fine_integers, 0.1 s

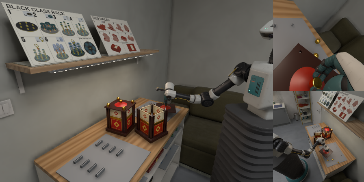R 435 -530 135, 0 0 -100, -21 -98 0, 17, tips 16 33 123, 24 65 125, 6 65 125, -10 43 56, -22 42 51. Base. Camera 790 782 724, -5 -94 -33, -100 6 0
43541,-52961,13471,-31219,3276,48,1712,1645,3285,12346,2357,6473,12502,579,6521,12472,-1034,4305,5590,-2229,4152,5114,0,0,0

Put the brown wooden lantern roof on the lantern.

43493,-52912,13764,-31224,3139,66,197,1745,5285,11546,2157,5373,12102,560,5525,12072,-1075,4354,5633,-2174,4164,5206,8,1,-3
